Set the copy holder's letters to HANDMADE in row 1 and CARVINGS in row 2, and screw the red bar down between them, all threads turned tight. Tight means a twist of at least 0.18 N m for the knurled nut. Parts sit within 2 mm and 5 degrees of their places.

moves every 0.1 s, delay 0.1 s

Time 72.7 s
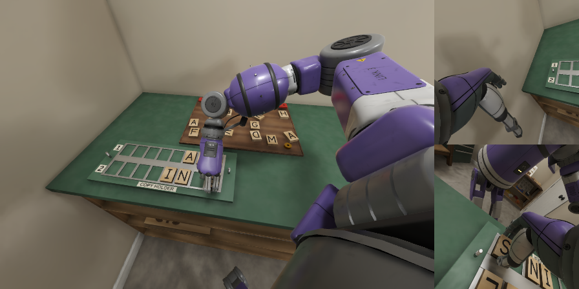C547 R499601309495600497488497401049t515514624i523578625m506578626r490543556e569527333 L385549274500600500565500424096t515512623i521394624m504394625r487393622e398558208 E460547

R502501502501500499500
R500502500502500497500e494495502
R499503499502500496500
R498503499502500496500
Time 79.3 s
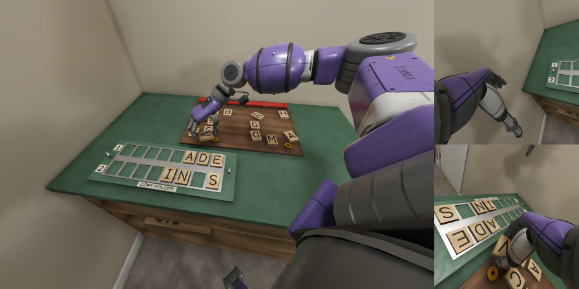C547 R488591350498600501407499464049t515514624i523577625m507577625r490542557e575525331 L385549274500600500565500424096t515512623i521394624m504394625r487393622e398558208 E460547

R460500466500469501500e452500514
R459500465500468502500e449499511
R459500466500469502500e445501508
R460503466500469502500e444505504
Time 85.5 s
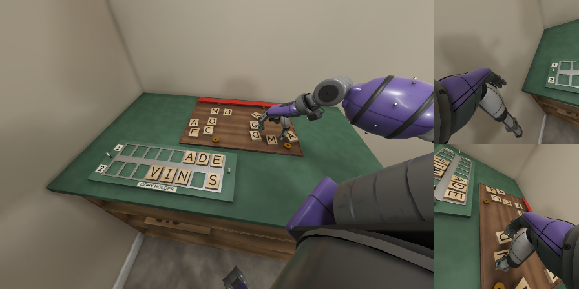C547 R558592356499600499433500574062t515508624i524585626m507585625r490541566e618540279 L385549274500600500565500424096t515512623i521394624m504394625r487393622e398558208 E460547

R550508517500531499500e503503484
R544513515500527499500e502503489
R538516514501523499500e501503493
R525513509501515499500e500503497
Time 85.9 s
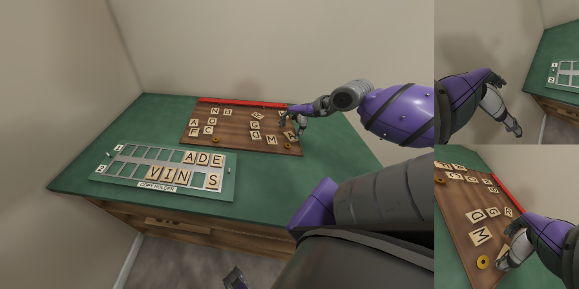C547 R577596363500600500467500595062t515508624i524585626m507585625r490541566e619542274 L385549274500600500565500424096t515512623i521394624m504394625r487393622e398558208 E460547

R513508505500508500500e500503498
hold
hold
hold
R500500500
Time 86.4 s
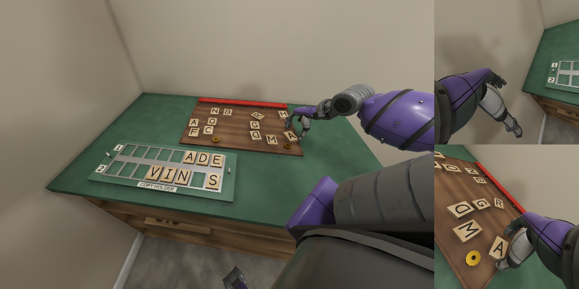C547 R581598364499600500474500597062t515508624i524585626m507585625r490541566e619543274 L385549274500600500565500424096t515512623i521394624m504394625r487393622e398558208 E460547

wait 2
R499502500500501500500
R499505500
R498510500500502500500
R498513501
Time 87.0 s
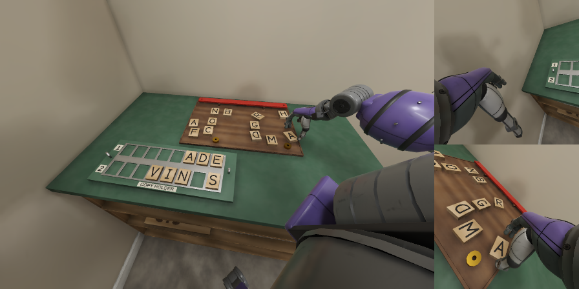C547 R580600364500600500475500597062t515508624i524585626m507585625r490541566e619543274 L385549274500600500565500424096t515512623i521394624m504394625r487393622e398558208 E460547

R497511501500502500500
R498507500
hold
hold
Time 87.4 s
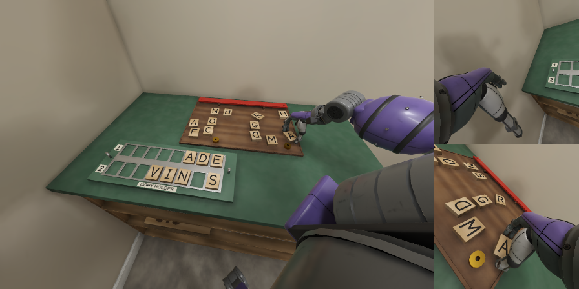C547 R579604365500600499477501597062t515508624i524585626m507585625r490541566e618543275 L385549274500600500565500424096t515512623i521394624m504394625r487393622e398558208 E460547

hold
R501500500501499500500t500505500i500496500m500495500
R501500500501498500500
R500500500500498500500t500505500i500496500m500495500
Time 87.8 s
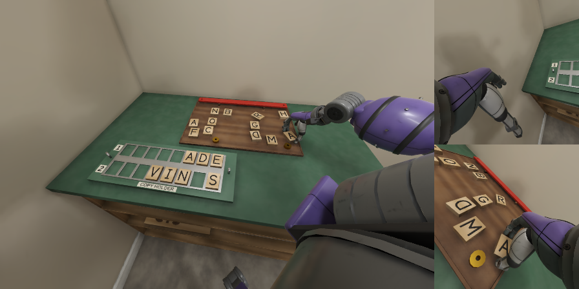C547 R580604365500600500477500597058t515510624i524583626m507583625r490541566e618543275 L385549274500600500565500424096t515512623i521394624m504394625r487393622e398558208 E460547

R500500500500498500500t500504500i500495500m500495500
Rt500504500i500495500m500495500
R500500500t500499500i500495500m500500499
Rt500507499i499497499m500497499
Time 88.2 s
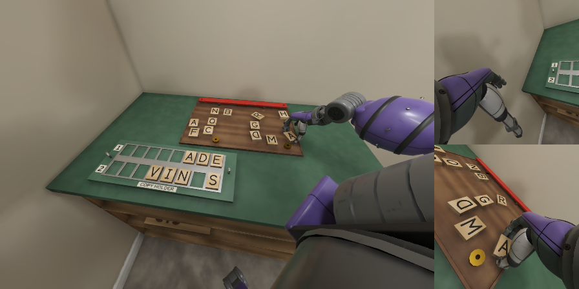C547 R579604365499600500474499597052t515512625i524578626m507579626r490541566e619543275 L385549274500600500565500424096t515512623i521394624m504394625r487393622e398558208 E460547

Rt501516498i499495499m500494498r500500497
Rt501523497i499492499m500490498
R499496500t501521497i499491499r500500497
R497491499t501521497i499489499m499488498r500500497
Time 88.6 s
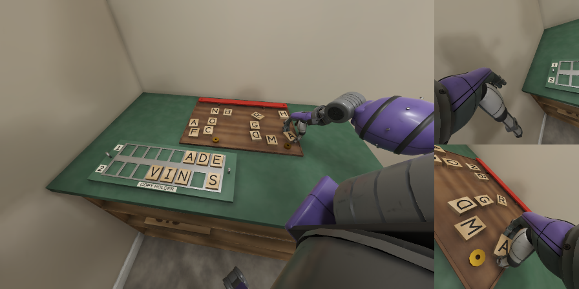C547 R579604365500600500474500597049t515515624i524579625m507579625r490541563e619543275 L385549274500600500565500424096t515512623i521394624m504394625r487393622e398558208 E460547

R488481497e500500500
R477473494500501500500r500500497e499501503
R463473491500503499500e498498510
R453481489500504499500t501521496m500489497r500501497e496498518
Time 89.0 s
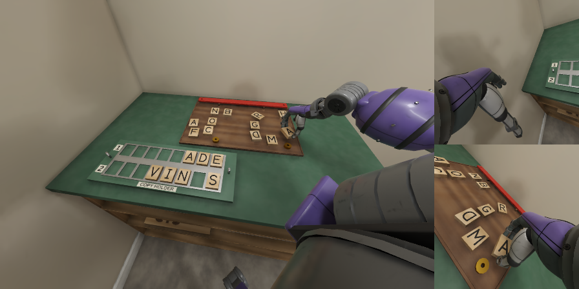C547 R573595363500600501476499597049t515514625i524578626m506578625r490541560e619542275 L385549274500600500565500424096t515512623i521394624m504394625r487393622e398558208 E460547

R446490488500504500500e494498525
R445498487500504500500e491496532
R445500486500504499500r500501498e487494539
R444500486500504500500
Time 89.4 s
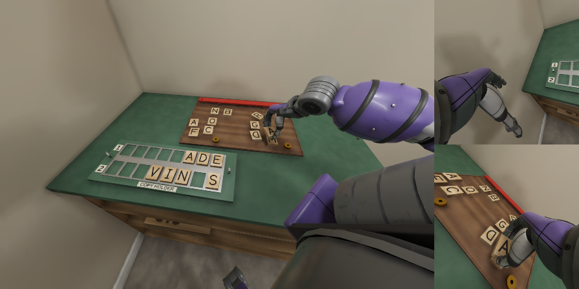C547 R551591357501600501482499598049t515514624i524578626m506578625r490542557e616541285 L385549274500600500565500424096t515512623i521394624m504394625r487393622e398558208 E460547

R445500487500504500500
R444501486500504500500
R446500486500504500500
R444500485500504500500
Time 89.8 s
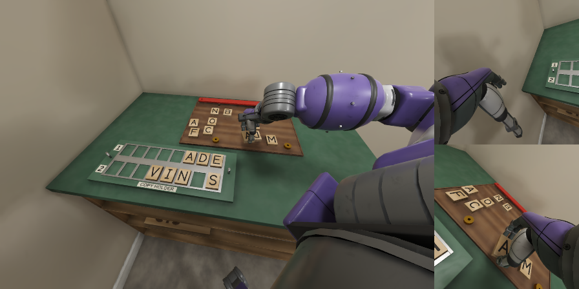C547 R527592351501600501487499599049t515514624i524578626m506578625r490542556e606535306 L385549274500600500565500424096t515512623i521394624m504394625r487393622e398558208 E460547

R445500485500504500500
R443500485500504500500
R444500486500504499500
R444500485500504499500
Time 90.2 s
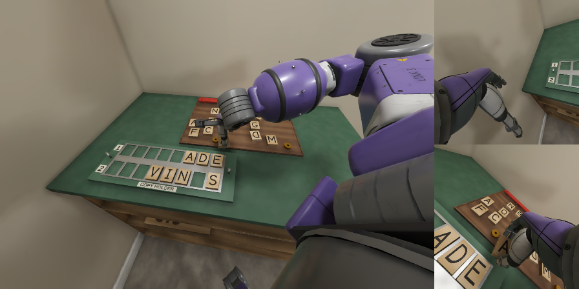C547 R504592345502600502493499600049t515514624i524578626m506578625r490542556e582525327 L385549274500600500565500424096t515512623i521394624m504394625r487393622e398558208 E460547

R444499484500504500500
R445499484500504500500e429494513
R444500484500504500500e429492506
R444500485501504500500e430494499
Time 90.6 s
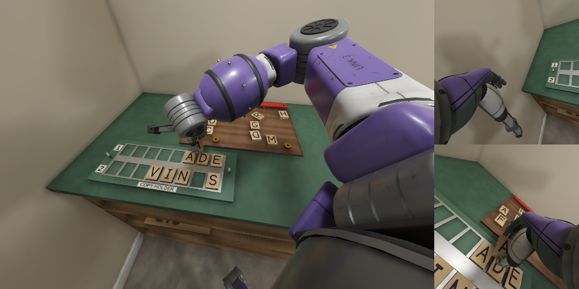C547 R478591337503600502500498600049t515514624i524578626m506578625r490542556e544520337 L385549274500600500565500424096t515512623i521394624m504394625r487393622e398558208 E460547

R444499485501504500500e433498493
R445499484500504500500e439502489
R446500483500504500500e443503485
R445501484500504500500
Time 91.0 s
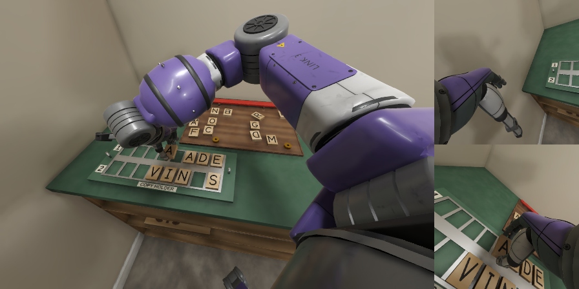C547 R458591332504600502506498600049t515514624i524578626m506578625r490542556e523520334 L385549274500600500565500424096t515512623i521394624m504394625r487393622e398558208 E460547

R445502484500503500500
R447506484500503500500
R452510486501503500500
R460514488501503500500e460512471
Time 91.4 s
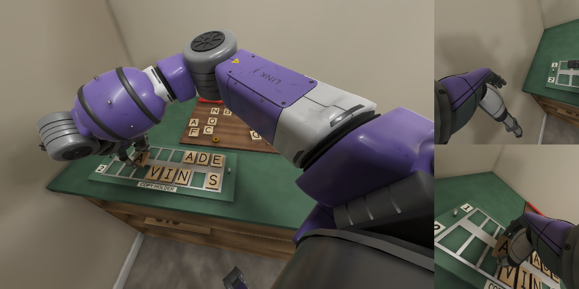C547 R435593325505600502511498599049t515514624i524578626m506578625r490542556e501524325 L385549274500600500565500424096t515512623i521394624m504394625r487393622e398558208 E460547

R473511492e473510479
R486507497500501501500e487505489
R495503500e495503496
hold
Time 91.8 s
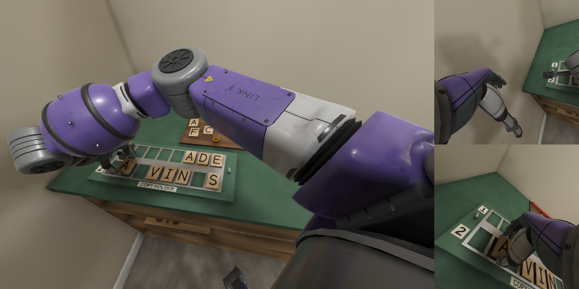C547 R425597322505600502514497599049t515514624i524578626m506578625r490542556e489528316 L385549274500600500565500424096t515512623i521394624m504394625r487393622e398558208 E460547

hold
hold
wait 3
R499503500501500500500
R498505500
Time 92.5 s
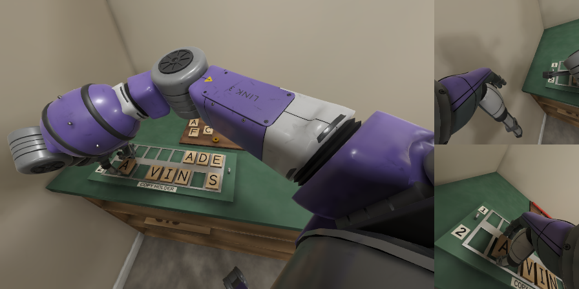C547 R425597322505600502514497599049t515514624i524578626m506578625r490542556e489528316 L385549274500600500565500424096t515512623i521394624m504394625r487393622e398558208 E460547

R498507500
R499507500
R500505500
R500503500
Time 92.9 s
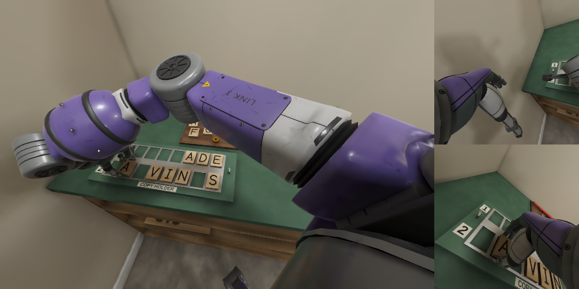C547 R425600322505600503514496599049t515514624i524578626m506578625r490542556e488530315 L385549274500600500565500424096t515512623i521394624m504394625r487393622e398558208 E460547

hold
hold
R498501499
R497501498
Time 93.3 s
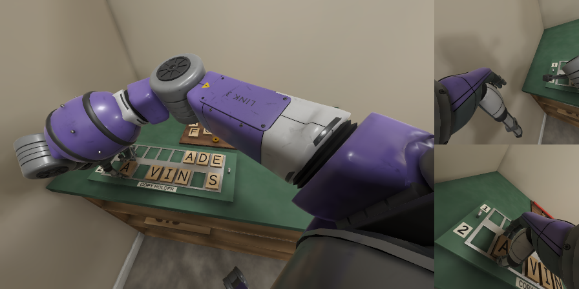C547 R424601322505600503514496599049t515514624i524578626m506578625r490542556e488531314 L385549274500600500565500424096t515512623i521394624m504394625r487393622e398558208 E460547

R498501498500500502500
R500501500499500503500
R501502500498500504500
R502503501499500504500
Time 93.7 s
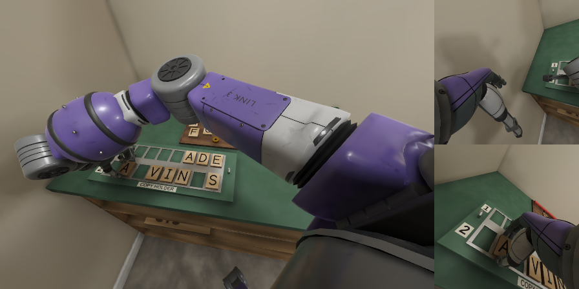C547 R424601321502600502514498599049t515514624i524578626m506578625r490542556e488531315 L384549274500600500565500424096t515512623i521394624m504394625r487393622e398558208 E460547

hold
R501501501
R501500501499500500500
hold
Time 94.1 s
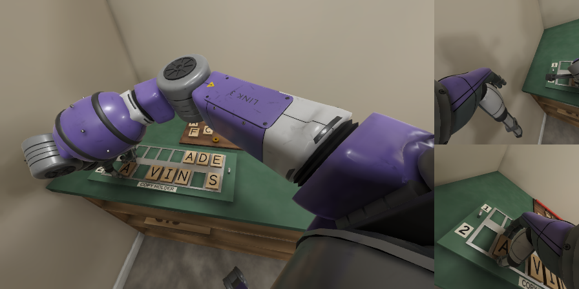C547 R424602322499600501514499599049t515514624i524578626m506578625r490542556e490531317 L385549274500600500565500424096t515512623i521394624m504394625r487393622e398558208 E460547

R500500500
hold
Rt501516498i500493499m500492498r500501500
Rt500505500i500497500m500497500r500501500
R500499500t500499500i500501500m500501500r500499500
Rt500499500m500501500r500499500
R500498500t500499500i500502500m500502500
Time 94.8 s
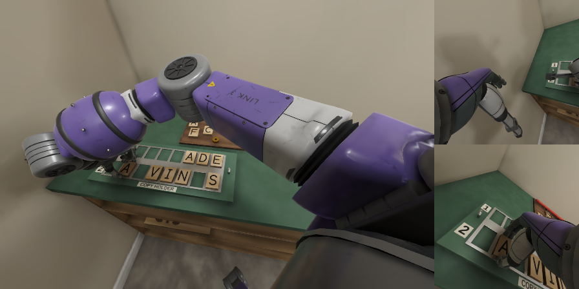C547 R424601322499600501514500599052t515512625i524579626m506579626r490542556e490531317 L385549274500600500565500424096t515512623i521394624m504394625r487393622e398558208 E460547

R501495501t500498500i500503500m500502500
R503490502t500496500i500505500m500505500r500500502
R509483507t500497500m500504500r500499505
R517477513r500498507
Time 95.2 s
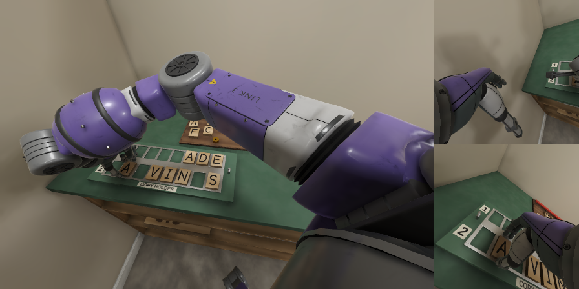C547 R425599322499600500514500599059t515509625i524583626m506583625r490542557e492529319 L385549274500600500565500424096t515512623i521394624m504394625r487393622e398558208 E460547

R529480522500499500500r500498506e531481522
R538487528r500499505e539484525
R543495531t500501500r500500503e543490524
R543499532e544494521
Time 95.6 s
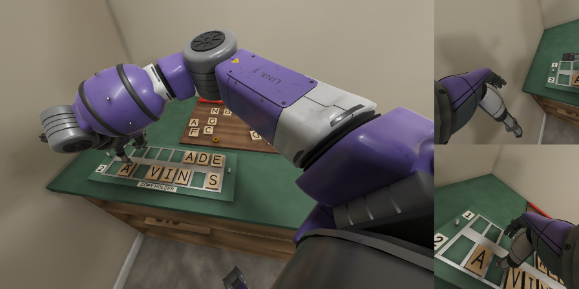C547 R438591332499600501513499599061t515508625i524584626m507584625r490540564e507523329 L385549274500600500565500424096t515512623i521394624m504394625r487393622e398558208 E460547

R544500533500499500500e548495519
R543500532r500500501e546497515
R543500532500499499500e548498512
R544500533e549499509
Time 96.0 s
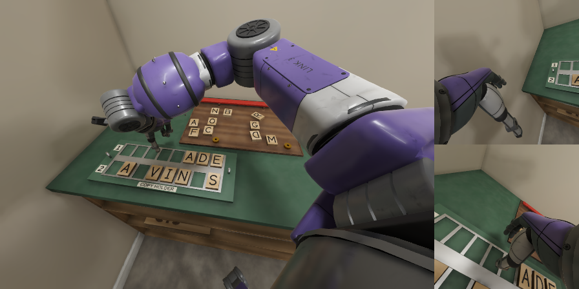C547 R457591346499600501512500599060t515509625i524584626m507584625r490540566e528521336 L385549274500600500565500424096t515512623i521394624m504394625r487393622e398558208 E460547

R544500532500499500500e547497505
R543501532
R544503533500499500500
R543509531
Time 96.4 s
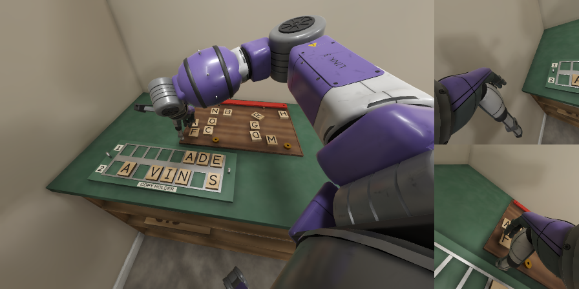C547 R473591358499600501511500599060t515509625i524584626m507584625r490540566e543521337 L384549274500600500565500424096t515512623i521394624m504394625r487393622e398558208 E460547

R539513529
R533516525e527507496
R521513516e516502497
R511507508500499500500
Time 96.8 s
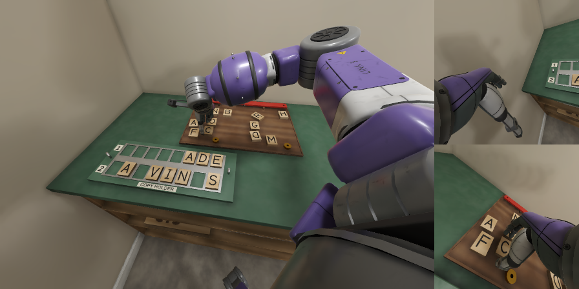C547 R491597371499600500510500599060t515509625i524584626m506584625r490540566e560524336 L384549274500600500565500424096t515512623i521394624m504394625r487393622e398558208 E460547

R504503503
hold
hold
hold
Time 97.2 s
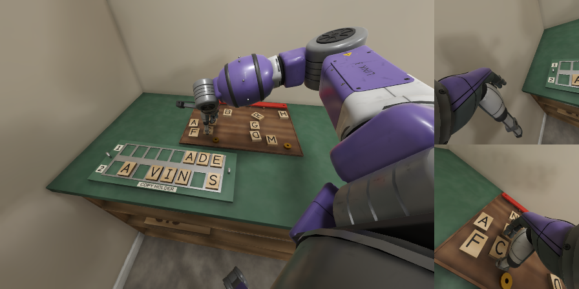C547 R492599373499600500509500600060t515509625i524584626m506584625r490540566e561524335 L384549274500600500565500424096t515512623i521394624m504394625r487393622e398558208 E460547

hold
R499502500500501500500t500502500m500498500
R498505501t500507500i499497500m500496500r500500498
R497510502500502500500t500502500i500499500m500499500r500500499
R497513502500502500500t500499500m500501500r500500501
R497511502500502500500r500500501
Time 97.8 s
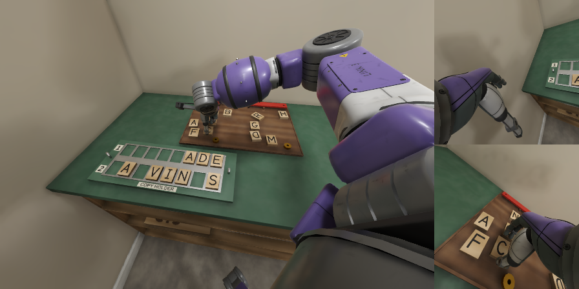C547 R492601373499600500511500599054t515513625i523583626m506582625r490540565e559525336 L384549274500600500565500424096t515512623i521394624m504394625r487393622e398558208 E460547

R499509501
hold
Rt500499500i501503500m500502500
R500508499i501504500
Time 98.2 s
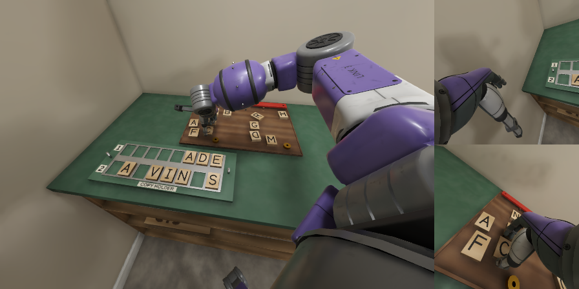C547 R491602374499600502513498599056t515511625i523581625m506582625r490540566e557526337 L384549274500600500565500424096t515512623i521394624m504394625r487393622e398558208 E460547

Rm500503500
Ri502504501
R500506500498498499500i502504501
R500505500498496499500i502505501m500503501
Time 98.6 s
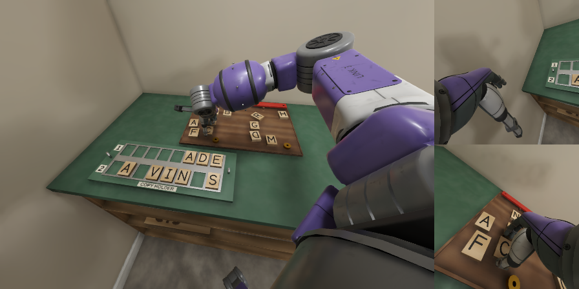C547 R491602374499600502513498599057t515510625i523582625m506583625r490540566e557526337 L384549274500600500565500424096t515512623i521394624m504394625r487393622e398558208 E460547

R500503499
R500502497i502504500
R501499495
R502496494i501500500
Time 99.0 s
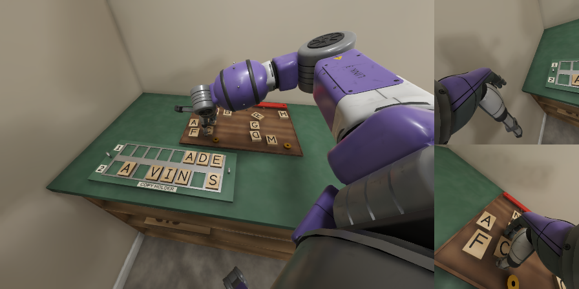C547 R491602373500600502510498599060t515510625i524586626m506585626r490540566e558526336 L384549274500600500565500424096t515512623i521394624m504394625r487393622e398558208 E460547

R502496495i500498500m500499500
R501500497i499497500
R500503499m500498500
R500504500i499498500
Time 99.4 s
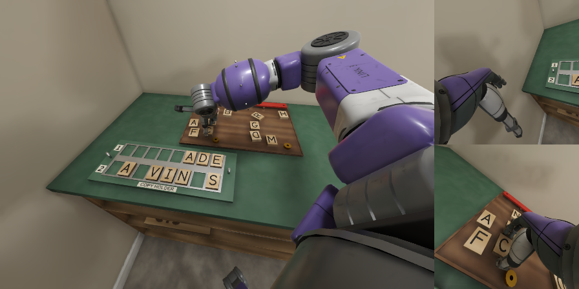C547 R491601371500600501510499600060t515510625i525585625m506585626r490540566e559526336 L384549274500600500565500424096t515512623i521394624m504394625r487393622e398558208 E460547

R500503500
R500502500
R500502499
R500502498
